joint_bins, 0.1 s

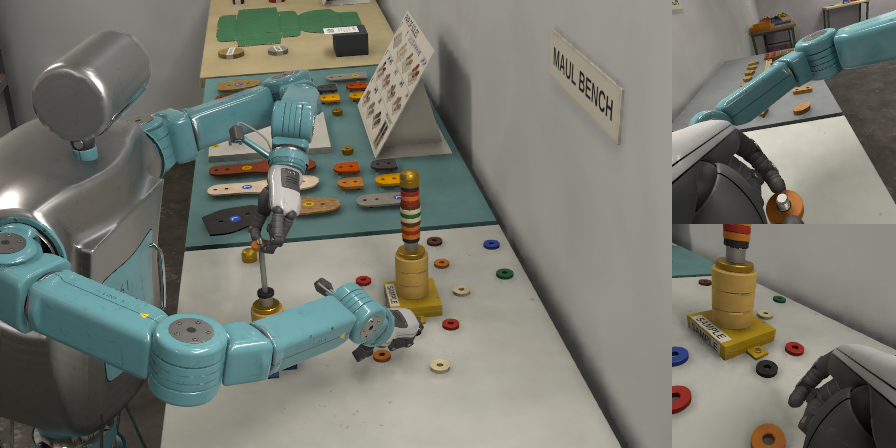R joints 92 20 -93 78 100 -37 17, 566 56 20, -32 38 -87, 75 66 2, 29, tips 16 16 107, 16 78 108, 6 43 74. L joints 110 49 -81 127 110 -52 32, 374 35 204, -40 -30 -87, -58 81 -1, 14, tips 17 -26 107, 17 -66 108, 6 -45 63. Torso joints 192. Base. Camera 844 -1277 902, -23 87 -43, 97 23 -5

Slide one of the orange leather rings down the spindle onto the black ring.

128 128 128 128 128 128 128 79 128 128 128 128 128 128 128 128 128 122 129 118 130 118 137 126 0 128 128 128 128 128 128 128 128 128 129 128 128 128
